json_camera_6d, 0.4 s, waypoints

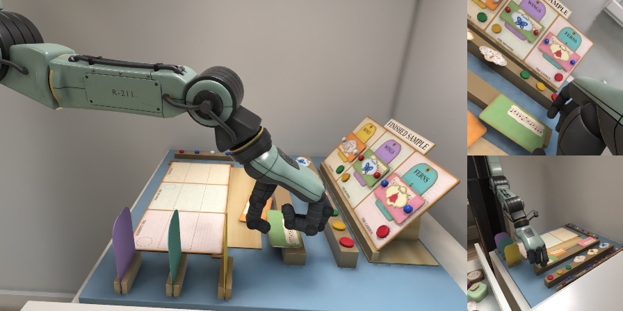R 90 130 534, -4 93 37, 100 5 -1, 34, tips 21 20 134, 21 93 136, 8 52 90, -13 48 80. Camera 378, 4 -93 -37
{"arm": {"position": [0.090, 0.130, 0.534], "rotation": [0.030, -0.368, 0.929, 0.999, 0.045, -0.015], "gripper": 0.034, "thumb": [0.021, 0.020, 0.134], "index": [0.021, 0.093, 0.136], "middle": [0.008, 0.052, 0.090], "ring": [-0.013, 0.048, 0.080]}}

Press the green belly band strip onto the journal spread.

{"arm": {"position": [0.089, 0.148, 0.540], "rotation": [0.040, -0.366, 0.930, 0.999, 0.043, -0.026], "gripper": 0.034, "thumb": [0.020, 0.019, 0.134], "index": [0.021, 0.093, 0.136], "middle": [0.008, 0.052, 0.090], "ring": [-0.013, 0.048, 0.080]}}
